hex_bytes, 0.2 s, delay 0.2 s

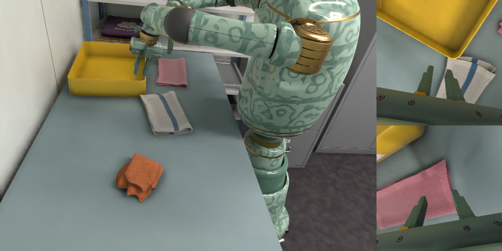R -31 562 1375, -2 99 -11, 9 11 99, 50. L -129 500 983, -21 97 -9, 91 23 34, 24. Base. Camera 1431, 6 60 80, 99 -11 0

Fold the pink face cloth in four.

7DD82A8617FB7EA7DB8B1800800800800800800C70800800800
